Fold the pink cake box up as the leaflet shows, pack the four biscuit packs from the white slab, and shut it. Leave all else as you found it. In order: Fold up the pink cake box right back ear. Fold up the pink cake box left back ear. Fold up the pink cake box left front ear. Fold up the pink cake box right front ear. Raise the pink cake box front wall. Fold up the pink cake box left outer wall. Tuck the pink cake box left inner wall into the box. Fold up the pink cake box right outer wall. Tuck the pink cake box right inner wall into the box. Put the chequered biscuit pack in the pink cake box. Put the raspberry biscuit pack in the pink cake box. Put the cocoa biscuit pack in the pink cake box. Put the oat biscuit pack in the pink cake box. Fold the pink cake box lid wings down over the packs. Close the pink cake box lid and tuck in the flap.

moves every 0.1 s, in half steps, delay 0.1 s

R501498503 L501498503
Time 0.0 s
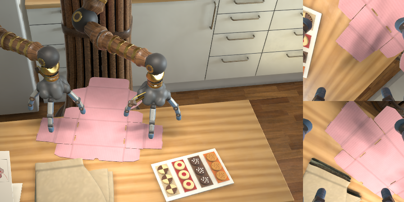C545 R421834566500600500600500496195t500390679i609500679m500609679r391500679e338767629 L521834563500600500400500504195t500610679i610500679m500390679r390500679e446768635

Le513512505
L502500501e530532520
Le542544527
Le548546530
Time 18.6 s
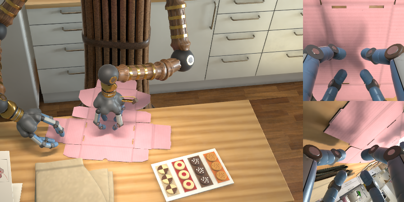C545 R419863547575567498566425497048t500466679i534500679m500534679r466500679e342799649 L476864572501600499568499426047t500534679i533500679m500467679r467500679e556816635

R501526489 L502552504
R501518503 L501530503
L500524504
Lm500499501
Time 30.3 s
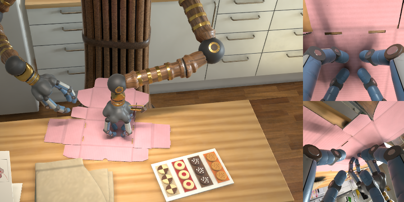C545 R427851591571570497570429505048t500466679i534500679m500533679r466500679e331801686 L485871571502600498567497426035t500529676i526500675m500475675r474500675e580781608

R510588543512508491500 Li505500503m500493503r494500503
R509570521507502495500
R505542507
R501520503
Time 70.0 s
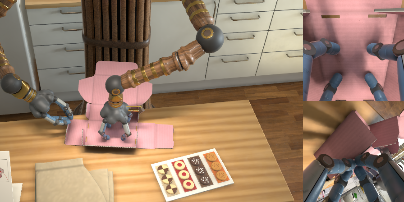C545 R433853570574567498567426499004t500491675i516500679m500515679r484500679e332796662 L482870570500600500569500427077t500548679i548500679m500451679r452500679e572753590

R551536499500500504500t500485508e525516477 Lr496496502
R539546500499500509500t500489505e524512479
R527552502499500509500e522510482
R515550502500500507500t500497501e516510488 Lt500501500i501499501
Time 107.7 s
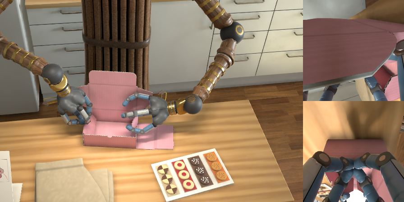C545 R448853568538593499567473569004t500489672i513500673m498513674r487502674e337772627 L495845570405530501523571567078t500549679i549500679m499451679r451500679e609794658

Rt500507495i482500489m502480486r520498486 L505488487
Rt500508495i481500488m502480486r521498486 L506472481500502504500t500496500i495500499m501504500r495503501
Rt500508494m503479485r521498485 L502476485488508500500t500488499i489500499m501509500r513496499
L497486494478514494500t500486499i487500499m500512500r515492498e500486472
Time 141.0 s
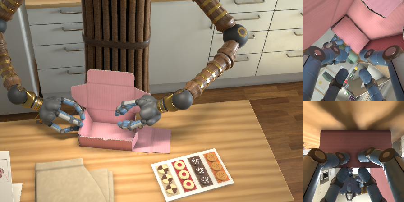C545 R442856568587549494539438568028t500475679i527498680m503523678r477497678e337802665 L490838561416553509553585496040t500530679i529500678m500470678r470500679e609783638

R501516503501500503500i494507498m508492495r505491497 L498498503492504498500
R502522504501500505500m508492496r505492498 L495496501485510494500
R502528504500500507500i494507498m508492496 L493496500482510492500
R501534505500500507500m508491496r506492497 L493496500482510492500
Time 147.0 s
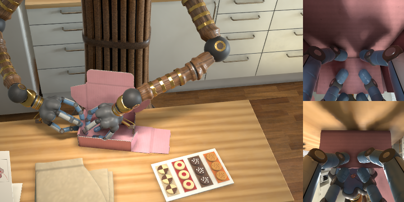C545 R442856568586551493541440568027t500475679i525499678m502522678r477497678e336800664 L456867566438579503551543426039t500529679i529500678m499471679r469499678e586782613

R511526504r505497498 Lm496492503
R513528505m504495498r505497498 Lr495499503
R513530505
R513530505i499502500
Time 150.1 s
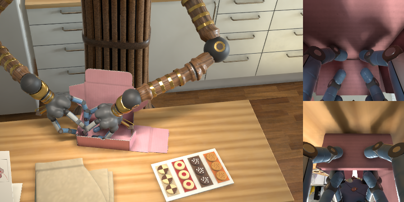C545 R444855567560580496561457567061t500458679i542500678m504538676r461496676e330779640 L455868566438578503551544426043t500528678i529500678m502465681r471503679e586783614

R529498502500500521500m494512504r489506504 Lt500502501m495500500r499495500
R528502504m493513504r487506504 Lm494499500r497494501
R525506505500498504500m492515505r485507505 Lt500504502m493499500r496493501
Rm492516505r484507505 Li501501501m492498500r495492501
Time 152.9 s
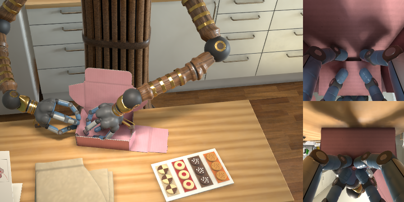C545 R439856567593537493531434569024t500479677i519500676m500522677r479501677e340805669 L456867566439579504551543425039t500530679i529500679m500471678r470503679e586782613

Rt500507497i491500496m500490495r511499494 L489502503r500498500e487500490
R506500501t500506498i493500497m500491496r509499496 L486502504m499499501e487500490
L486502504m499498501r499497500
R507500504t500501500i501500501m502495498r506498497 L488502505
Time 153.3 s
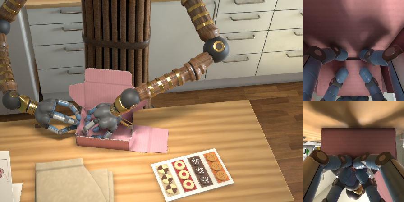C545 R439856567593537493532434568018t500483675i512500672m498521676r480502676e340805668 L454867566439579504551543425037t500530679i529500679m502472678r472502678e585781612

Rt500499501i504500503m502498499r503498499 L490502506r498496501
Rt500498502i506500504m502500501r501498500 Lm497496502r497496502
Rt500497502i507500504m502502501r499498501 L493502505m496495502r496495502
Rt500496502i508501504m502503501r498498501 Lm495494502
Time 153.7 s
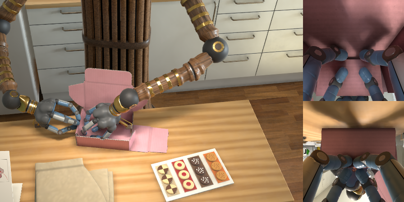C545 R439856567593537492532434568019t500483676i514499674m499521677r480502677e340805669 L453867566439579504551543425037t500530679i529500679m503473678r473502678e584782612

Rm501503501r498498501 Lr495494502
Rt500495502i507501503m500503501r497499501 Lm494494503r494494502
R511500504500496500500i507501503m500503501 L492502507502498501500t500503501m494493503
R513500505t500495503m500502501 L491502508m493493503r493493503
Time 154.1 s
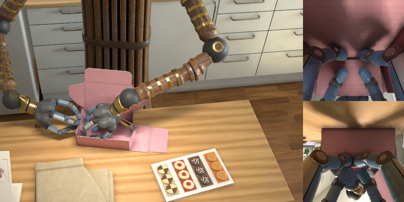C545 R439856567593537493531434569024t500481676i517499675m500524678r477500678e340805668 L453867566439579504551543426037t500529679i529500679m503473678r473501678e584782612

R516502504501498503500i506501503 L489502507
R516502504501498503500t500496502 Lm492492503r492493503
R518502505501498503500m500499500 L486502508m492491503
R520502505501498503500t500495502 L484504507m491491503
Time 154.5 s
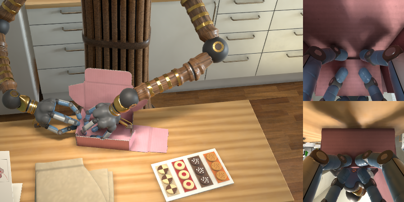C545 R439856567592539494533435569025t500481676i518499675m500525678r476500678e339804667 L453867566439579503552543426037t500530679i529500679m503473678r473501678e584782612

R520502505501498503500 L483504509t500503501m490490504r491493504
R520504505501498503500t500497502i503501502m500498499r502500499 L482504508r490492504
Rt500498502i501501502m500497499r504500499 Lm489489504
Rt500500501i500501501m500496498r505500498 Lm489488504r489491504
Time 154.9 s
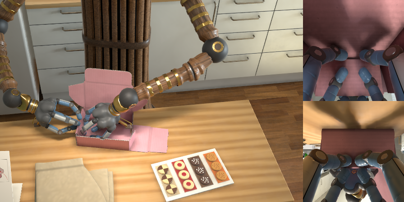C545 R439856567591542494534436569022t500481676i518500675m500523678r477501678e338803666 L453867566439579503552543426037t500530679i529500679m503473678r473502678e584782612

Rt500498501 Lm488488504
Ri501500502r503499499 Lm488487504r488491504
Rt500497502i503500502m501500500r501499500 Lm487487504
R516506504501500503500i502501502m501500500 L486502508m487486504r487490504
R514510503500500507500m501499500r502499499 L489502507m486486504
R511512504501498510500 Lm486485505r486490505
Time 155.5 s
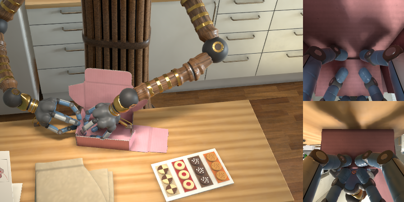C545 R439856567590544494536437569023t500480677i518500675m499523677r478502677e337802666 L453867566439579503551543426037t500529678i529500679m501472678r472501678e584782612

R511514504501498510500i503500502m501499500r501498500 Lr486490505
R511516504502500513500t500498501i504500502m502500500r501498500 Lm487485505
R511518504501500514500t500496501i507500503m502501502r498498502 L483502506m488485505r487490504
R513520505501500514500m503501502r498496502e493484475 Lt500504502m488484505
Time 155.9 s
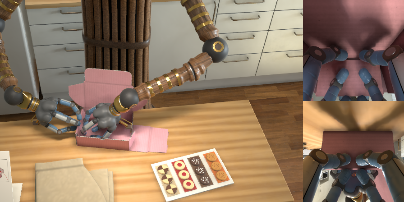C545 R439856567586550494540439568028t500477678i521500677m497525677r476504677e335799664 L453868566439579503552543426038t500529678i529500679m499472678r471500679e584782612

R513522505502498513500t500498501m504500503r499495502e495484476 L480502507
R516522504501498510500r499494502e500490479 L477502508
R516522504m507499502r500493502 L475502507m489483505r487490504
Rm507499502r500492502
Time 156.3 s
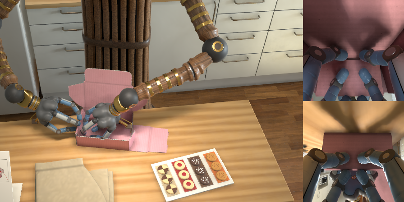C545 R438856567584553495542441569031t500475679i525500679m496525678r474504678e333797662 L453867566439579503552543426037t500529678i529500679m500472678r471500679e584782612

Rm508499502r500491502 Lt500505502r486490504
Rm509499502 Lm489482505
Rm510499502r500490501
Rm511499502r500489501 Lm489481505
L485502505
R514526503m512500502r500489501 L493502505r485490504
R512526502502502508500m513500502r500488501 L495502504m489480506
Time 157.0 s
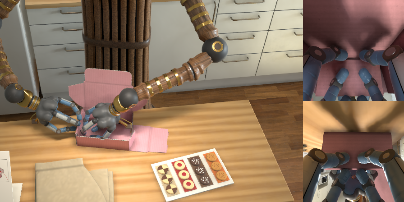C545 R438856567585553495541440569030t500475679i525500679m496525679r475503679e333797662 L453867566439579503552543426038t500529678i529500679m500472678r471500679e584782612

R512528502m514500501r501487501 L495502504
R512528502500500507500m515500501 Lt500506503r487492504
Rr501485500 L490502506m492483505
Rm516499500 L488502505m493483504r489495504
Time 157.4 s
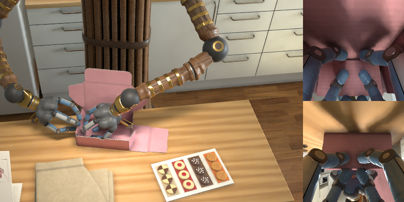C545 R438856567585553495542440568031t500475679i525500679m496525679r475504679e333797662 L454867566439579503551543426041t500529679i529500679m497469680r468497679e584782613

Rm517499500r501484500 Lm494484504r490495503
Rr501483500 Lt500506502m495484504r491496503
Rm518499500r501483499 Lm496485504r491497503
Rm518499500r501482499 Lt500507502r492497503
Rm519499500 L493502505m497486504r492498503
Rr501481499 L498500503r493498503
Rm520499500 L502500504m498486504r493499503
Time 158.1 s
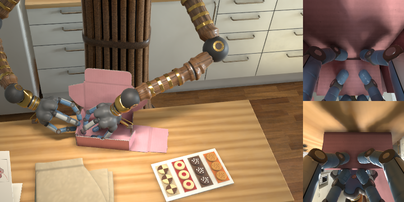C545 R438856567585553495542440568030t500475679i525500679m497525679r475503679e333797662 L454867566439579504551543426043t500531679i529500679m497468680r467497680e585782613

R513528505r501480500 L505500503t500505502m499488503r494499502
Rm521499500 Lt500504502r496500501
Rm522499499r501479499 L501502503m500492502r498501500
R511528504 Lt500503501m501493502r499501500
Rm523499499 Lt500502501m501494502r500501500
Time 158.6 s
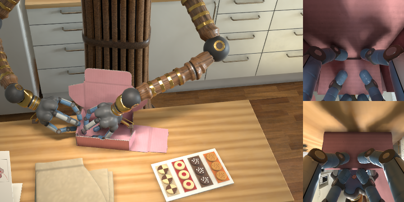C545 R438856567585553494542440568030t500475679i525500679m497525679r475502679e333797662 L455867567439579504551543426048t500532680i529500679m497465680r465498681e586782613

Rr500478499 Lt500501501m501495502r501501500
Rm523499499 Lm501497501r502502499
Rm524499499r500478499 Lm502498501r504502498
Rm524500499r500478499 Lt500500499m502499501r504501498
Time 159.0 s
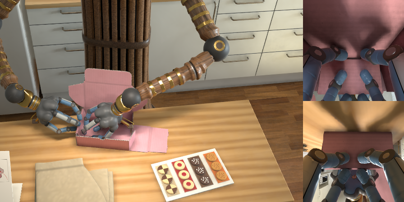C545 R439856567585553494542440568030t500475679i525500679m498524678r476502678e333797662 L455867567439579504551543426047t500532680i529500679m498465680r466499680e586782613

Rm525500499r500477499 Lm502500501
Lt500499499m501501500
Rm525500499 L502498501m500501500r501500500
Rm526500499r499477499 L506492501499500497500m500502499r501500500
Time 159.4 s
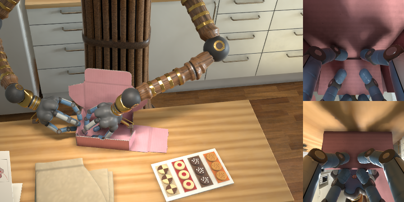C545 R439856567585553494542440568029t500475679i525500679m498524678r476501678e333797662 L455867567439579504551544426045t500531679i529500679m501466680r469500679e586782613

Rr499476499 L510482499499500495500t500501500i502500500m500500499r499500500e505478487
Rm526501499 L517470498499500490500m500501499e508462477
Rm526501499r499476500 L524460498500500484500t500503500i504500500m499499499r497500500
Rm527501499 L529448498501500475500t500503500i504500500m499498499r496500500
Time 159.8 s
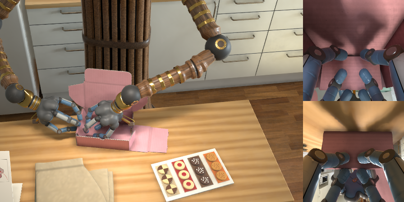C545 R439856567585553494542440568029t500475679i525500679m498524678r476501678e333797662 L458862567443582503554540426045t500532679i531500679m501467679r469500679e588775609

L536438498500500472500r497500500
L545426498499500481500t500507500i508500500m500493500r493500500
Rm527501499 L550420497501498494500t500503500i503500500m500497500r497500500e538440499
R509526505m527501499r498475499 L554432494507492508500t500507500i508500500m500492500r493500500
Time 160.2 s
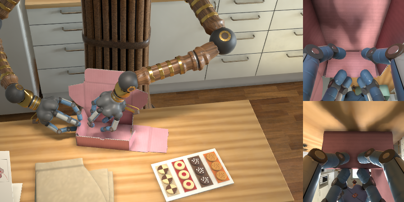C545 R439856567585553494542440568030t500475679i525500679m499524679r476501679e333797662 L467848566457590502560530426054t500537679i537500679m500463679r464500679e593760605

R507524504 L550450494511488520500t500510500i511500500m500489500r489500500
R506522506m527502499r497476499 L542470492516484525500t500510500
R504520505 L533484491517482526500
L528494491518480524500
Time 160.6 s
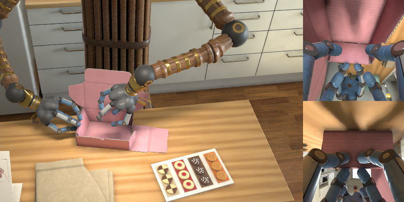C545 R439855567585553494542440568028t500475679i525500679m501523679r476498679e333797662 L476838564444583504562545436075t500548679i547500679m500453679r453500679e604764617

L527496490520480521500
Rm524504499r497480500 L523500492522480522500r499500500
Rm523504499r497481500 L522502494523480520500
L522502494522480517500e507534536
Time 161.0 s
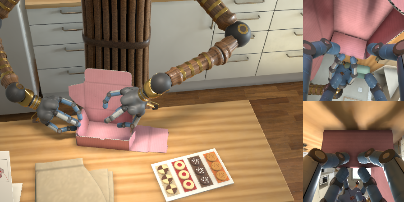C545 R439855567584553494542440568029t500475679i525500679m502524679r475497679e333796662 L481837563430571507561564454077t500549679i548500679m500452679r452500679e608774628

Rm522503499r498482500 L519504495523480516500e504530532
Rm521502499r498483500 L515504497525480517500e501532531
Rm520502499 L514504499526482515500
Rr498484500 L512504502527482513500
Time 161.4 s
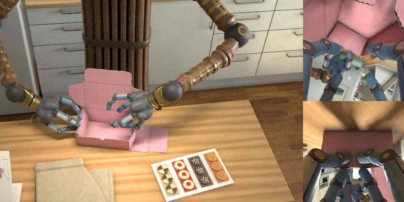C545 R439855567584553494542440568031t500475679i525500679m503526679r475497679e333797662 L485837562421561507558578477077t500549679i549500679m500452679r451500679e609780634

Rm519502499 L511504504527482513500
Rm518501499r498485500 L511506504528484511500
L509506505530484512500e495518513
Rm517501500r499486500 L505504507531484511500e495516513
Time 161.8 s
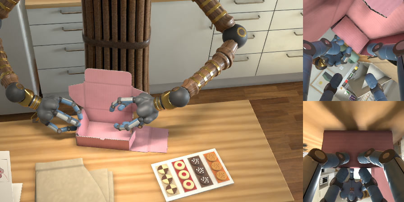C545 R439855567584553494542441568031t500475679i525500679m503526679r475497679e333797662 L487838562415551509552586502077t500549679i549500679m500452679r451500679e608785640

L508504507529486510500e496518516
Rm516500500r499487500 L507504508529486510500e494518515
L504504509531486511500e496516516
Rm515500499r499488500 L504504509531486511500
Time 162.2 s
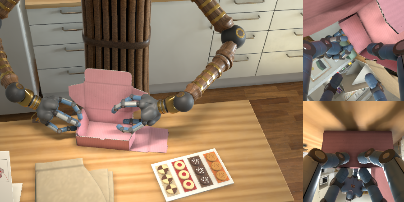C545 R439856567584554494542440568031t500475679i525500679m503526679r474498679e333796662 L488838564410542509543586528077t500549679i549500679m500452679r451500679e607789644

Rr500488500 L504504509529486510500
Rm514499499 L504504509530486508500
Rr500489500 L506504510532486509500
L506504510531486511500e499512518
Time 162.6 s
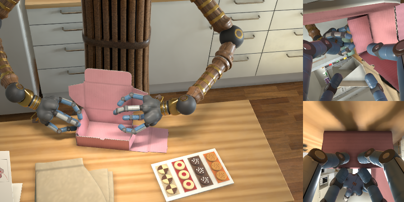C545 R439856567584554494542440568032t500475679i525500679m502526679r474498679e333797662 L489839566406534508533579552077t500549679i549500679m500452679r451500679e607792648

Rm513498499r501489500 L504508509527488509500
Rr501490500 L503520506516492504500
Rm512497499 L501530503
Rr502490500 L500528500
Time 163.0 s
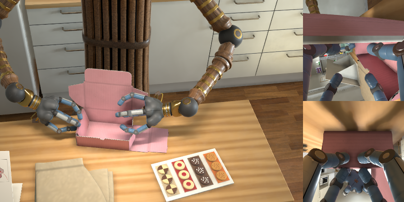C545 R439856567584554494543440568032t500475679i525500679m502527679r474498679e333797662 L490842567404528505524571566077t500549679i549500679m500452679r451500679e606795651

Rr502491500 L500520500
Rm511496499 L500518500
L500520500t500504501
Rr503492499 Lt500507501r496504501
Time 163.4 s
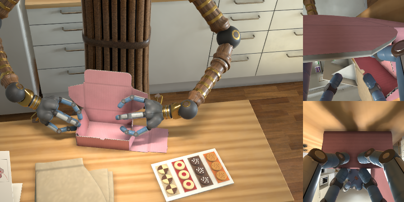C545 R439856567584554494543441568032t500475679i525500679m502526680r474498680e333796662 L490844567404529505525571566072t500543678i549500679m500452679r455497678e605795651

Rm511495498 Lt500509502r494505501
Rm510495498r504492499 L499516502t500511502r492506501
Rr504493499 Lt500512502r491507501
L500510500t500514502r490507501
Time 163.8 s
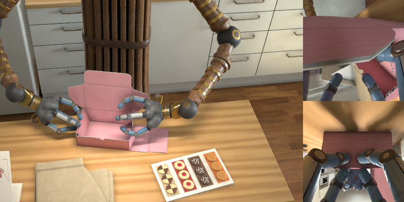C545 R439856567584554494543440568032t500475679i525500679m501526680r473498680e333797662 L490845567405530505526570566071t500542677i549500679m500452679r456497678e606795650

Rm510494497r505493498 L502488492t500514503r489508502e497502494
Rr505493498 L503470483497502505500t500503502i497500500m500503500r499504501e501494487
Rm509493497r506493498 L500470484485508503500t500489500i491500500m500509500r511499500e497492485
Rr506493498 L495482493472514496500t500485499i488500500m500512500e497490482
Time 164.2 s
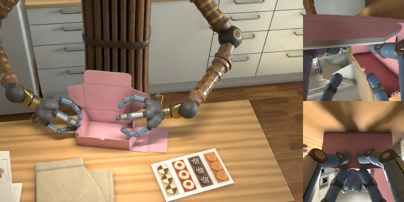C545 R439856567584554494543440568032t500475679i525500679m502527680r474499679e333797662 L490841564405530506527572564079t500551680i547500679m500453679r450503679e606793647

Rm508492497 L494492499467516493500t500486499i488500500m500512500r513498500e498490480
Rr506494498 L495494497467516493500t500488500i488500500m500512500r512499500e499488481
Rm508491497 L494494494468514491500t500490496i487500495m500513495r514499495
L494494494468514491500t500499500i498500500m500502500r502499500
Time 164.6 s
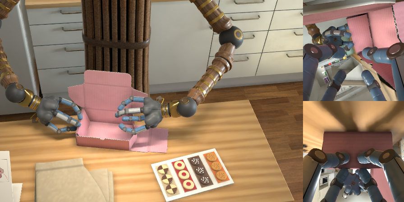C545 R439856567584554494543441568032t500475679i525500679m501527680r474499679e333796662 L489839563408537509537583541046t500533679i533500679m500467679r467501679e606790644

Rm507491497r507494498 L496494495468514491500t500499500i499500500m500501500r502500500
Rm507491496 L495494497469516489500t500492498i490500496m500510496r510500496
Rm507490496r507495497 L493494496469516489500t500499501i500500501m500500501r501500501e505476475
L492494498469516489500t500498499i496500499m500504499r504500499
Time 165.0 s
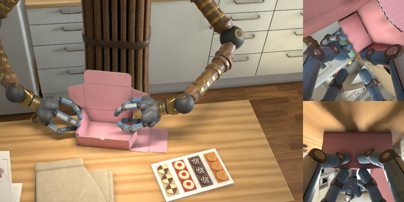C545 R439856567584554494543440568032t500475679i525500679m501527680r474499680e333796662 L488838562412546510547587516032t500527677i525500676m500475676r475500676e607786640

Rm506490496r508495497 L492494498468516488500t500493497i490500496m500510496r510500496
L489496499469516487500t500501501i503500502m500497502r496500502
Rm506489496 L488496500470518488500m500494503
Rm506489495r508496497 L487496502473518487500
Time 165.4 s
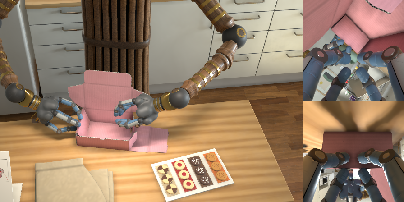C545 R439856567584554494543440568032t500475679i525500679m501526680r474499679e333796662 L486838561418556509555583489028t500525677i523500676m500477676r477500676e608782636

Rr509496497 L487494502473518487500r496500501e502468469
Rm505489495 L484494504472520484500
Rm505488495 L483496506475520483500
Rr509496496 L479496509476520482500
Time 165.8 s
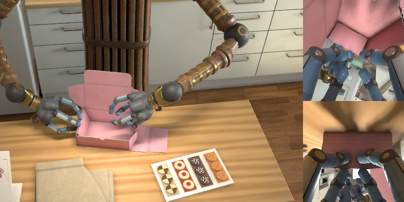C545 R439856567584554494543440568031t500475679i525500679m501526679r474499679e333797662 L483837562426566508560571463039t500529679i529500679m500471679r471500679e608775629

L477498508476520482500
Rr510497496 L473500510477520480500
Rm504487495 L473504510480520479500
L471508511481522477500
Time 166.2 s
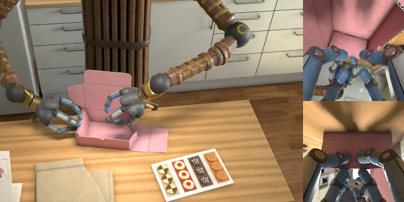C545 R439856567584554494543440568031t500475679i525500679m501526679r474499679e333797662 L478838563437578505562554443039t500529679i529500679m500471679r470500679e605767619

Rm504487494 L462520510482522476500e456460436
Rr511497496 L455536511483518477500e443472435
L448560510488514484500e438504451
Rm504486494r511498496 L448580510494510494500e441538473
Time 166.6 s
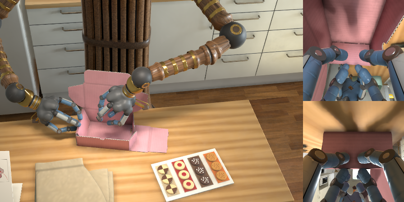C545 R439856567584554495543440568031t500475679i525500679m501526679r474499679e333796662 L469844565452588503559535428039t500529679i529500679m500471679r470500679e594762606

L455592506497504510500e459566504
Rr512498496 L463590504500500521500
L472568505500498523500
Rm504485493 L480542502501498519500
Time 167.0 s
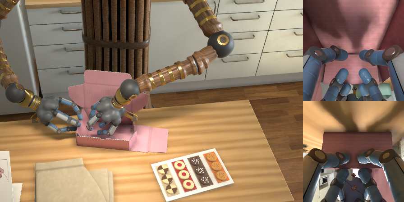C545 R439856567584554494543440568031t500475679i525500679m501526679r474500679e333797662 L459863567445584505554539425039t500529679i529500679m500471679r470500679e587777610

Rm503485493r512498495 L491518499499498511500
hold
Rm503484493
Rr513498495 L502500501
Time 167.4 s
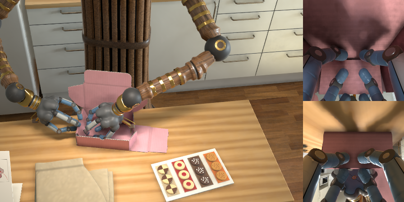C545 R439856567584554494543441568031t500475679i525500679m501526679r474500679e333797662 L457867567440580504551542425039t500529679i529500679m500471679r470500679e587780612

hold
hold
L497500501
R504518505501500505500m502483492r513499494 L487502502501500503500
L483504502
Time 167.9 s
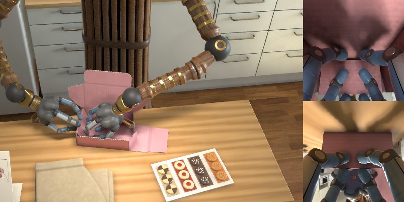C545 R439856567584554494543441568031t500475679i525500679m501526679r474500679e333797662 L456867567440580504551542426039t500529679i529500679m500471679r470500679e586781612

L485502503501500503500
Rr513498494 L486500504
L486502504t500501500
R505516503 L486502504
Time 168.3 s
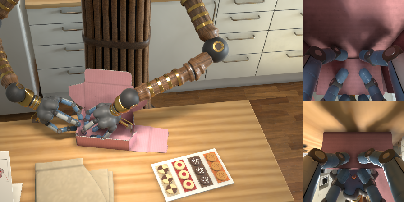C545 R439856567584554494543440568030t500475679i525500679m500525679r475500678e333797662 L453867567438579504551544426037t500529679i529500679m501472678r471501678e584782612

Rm503484493r512498495 L489502503m499497501
L489502503m498496501r497497501
R506518501m503486494r511498496 L489504503m497495502r496497502
Lm495494502r495496503
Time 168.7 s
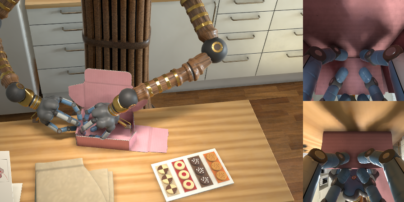C545 R439856567584554494543441568028t500475679i525500679m500523678r477500678e333796662 L452867567438579504551544426037t500530679i529500679m503474677r473503677e583783612

Rr509498497 Lm494494503r494495503
Rm502487495 Lm494493503
Rm502488495r508498497 Lm493492504r493494504
Rm502488496r508498498 Lr492494504
R507518504501500503500m502489496r507498498 Lm492491504r491493504
R507518504499500497500 L488504505m491491504
R508516502500500493500r506498498 Lr490493504
